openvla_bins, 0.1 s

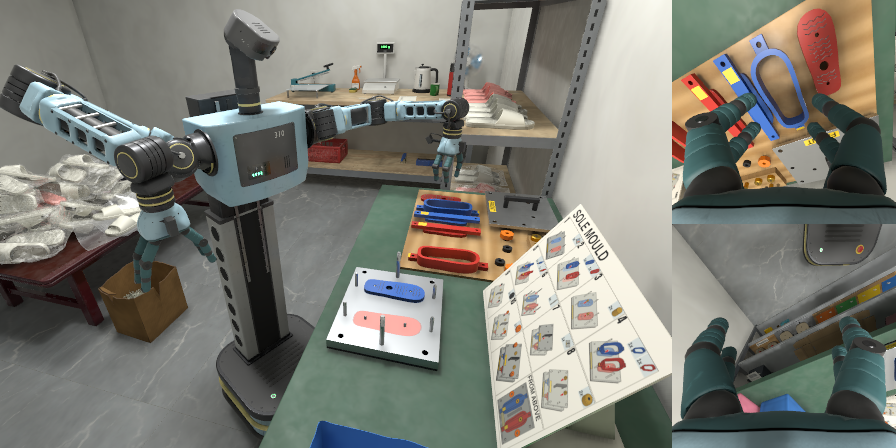R -316 84 713, 3 88 48, 72 -35 59, 112, tips 19 -66 131, 19 66 131, -19 66 131, -19 -66 131. L 382 -168 1244, 2 88 47, 68 -36 64, 56, tips 19 36 131, 19 -36 131, -19 -36 131, -19 36 131. Base. Camera 603, -3 -88 -48

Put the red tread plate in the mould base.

128 128 128 128 128 128 255 128 128 128 128 128 128 128 128 128 128 128 128 138 134 145 127 111 120 130 128 128 128 128 128 128 128 128 128 128 128 128 128 128 128
